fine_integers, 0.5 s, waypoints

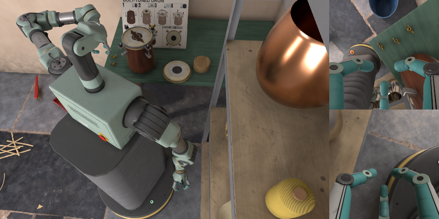R 88 -314 333, -34 -25 -91, -28 95 -15, 36, tips 0 -26 146, 22 13 147, -22 13 147. L 356 378 935, 0 0 -100, 91 42 0, 44, tips 0 30 133, 26 -15 133, -26 -14 132. Base. Camera -223 -482 1839, 42 33 -85, 56 -83 -4
8815,-31399,33339,3522,-27268,2914,3560,0,-2572,14644,2230,1294,14672,-2248,1286,14668,35624,37841,93471,16872,26467,16,4352,0,2985,13281,2580,-1511,13257,-2580,-1439,13249,0,0,0

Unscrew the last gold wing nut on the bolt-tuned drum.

8794,-31393,33315,3523,-27274,2907,3582,0,-2570,14699,2297,1303,14659,-2202,1303,14659,43389,32947,101859,28824,12463,41,4381,0,3060,13256,2536,-1543,13219,-2527,-1450,13193,-10,-8,-2
